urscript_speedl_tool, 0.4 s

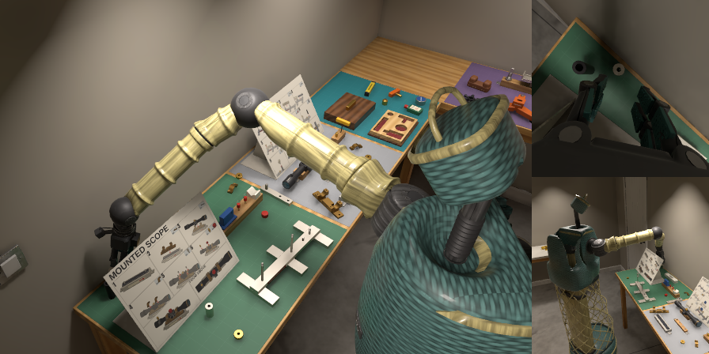R -462 1232 986, -23 97 5, 15 -1 99, 52. Base. Camera 1347, 1 66 75, 100 -1 0

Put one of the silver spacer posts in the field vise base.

speedl(in_tool([0.010, -0.005, 0.023, 0.00, 0.00, 0.00]), a=5)
rq_move(137)
set_base([0.000, 0.000, 0.000])
